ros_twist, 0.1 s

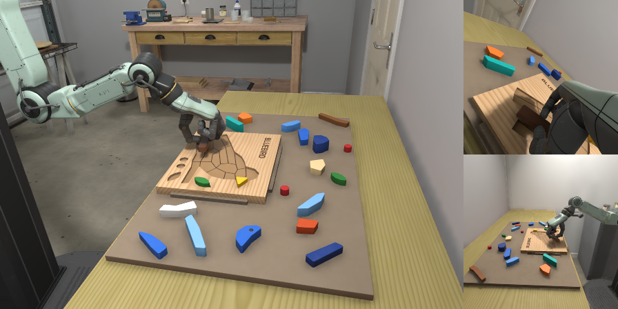R 604 -25 56, 5 1 -100, 99 16 5, 8, tips 23 36 128, 24 73 131, 8 55 76, -14 52 67. Base. Camera 747 -948 509, -7 88 -47, 100 6 -4

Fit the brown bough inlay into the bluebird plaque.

twist: {linear: {x: -0.032, y: -0.041, z: -0.022}, angular: {x: -0.02, y: -0.02, z: -0.03}}
gripper: {position: 0.000}
thumb: {thumb_x: 0.000, thumb_y: 0.000, thumb_z: 0.000}
index: {index_x: 0.000, index_y: 0.000, index_z: 0.000}
middle: {middle_x: 0.000, middle_y: 0.000, middle_z: 0.000}
ring: {ring_x: 0.000, ring_y: 0.000, ring_z: 0.000}
cmd_vel: {linear: {x: 0.000, y: 0.000}, angular: {z: 0.00}}
